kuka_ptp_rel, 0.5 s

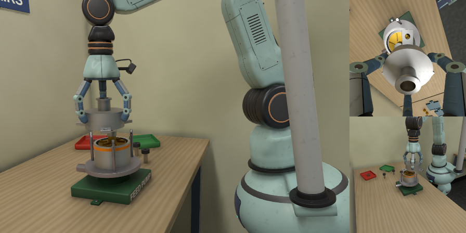R joints -28 4 101 -5 65 -90, 376 192 220, 0 0 -100, -50 87 0, 91, tips 0 -54 146, 48 27 147, -45 26 146. Torso joints 165. Base. Camera 26 799 356, 25 -95 -20, -97 -26 0

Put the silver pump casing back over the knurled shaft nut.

PTP_REL {A1 5.13, A2 -1.29, A3 3.70, A4 0.86, A5 -2.86, A6 -5.22}
GRIP(76.1)
